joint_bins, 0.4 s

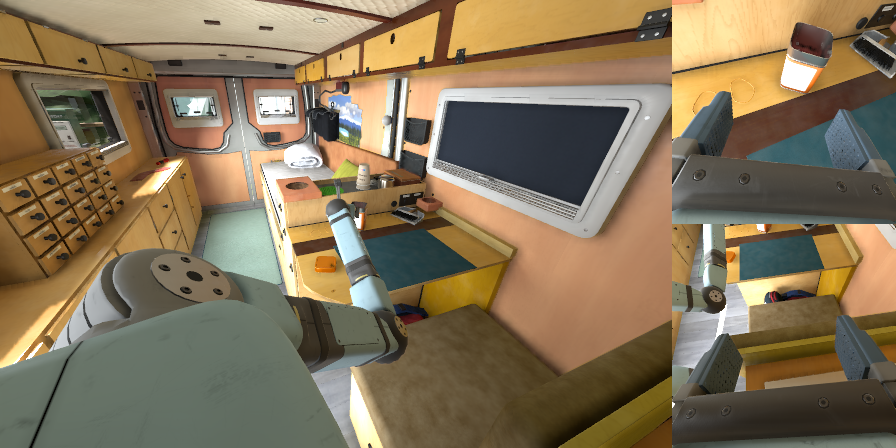R joints 65 32 -44 115 -96 62 -10, 553 -48 407, 26 87 -42, 97 -23 12, 94. L joints 49 4 67 89 -16 -52 149, 567 824 157, 56 70 -44, 78 -63 0, 94. Torso joints 197. Camera 112 79 566, 43 77 -47, 87 -49 0

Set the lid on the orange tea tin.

128 128 128 128 128 128 128 255 104 99 139 173 139 129 125 254 128
